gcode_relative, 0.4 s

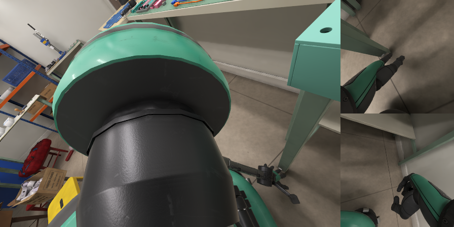R 348 -201 451, -33 1 -94, 88 -35 -31, 5, tips 18 32 106, 18 61 108, 7 44 74, -10 40 66, -21 39 60. L 286 148 74, -44 -21 -87, -79 -37 49, 49, tips 69 -88 86, 35 -146 93, 6 -157 98, -23 -148 94, -49 -123 83. Base. Head 80 49. Camera 224 77 980, -28 65 -71, 84 -18 -50

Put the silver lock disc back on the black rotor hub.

T1 G91 G1 X0.0 Y0.0 Z0.0 A0.0 B0.0 C0.0 S5.4
T2 G91 G1 X-0.8 Y-0.4 Z7.0 A-0.3 B-0.7 C0.2 S52.2
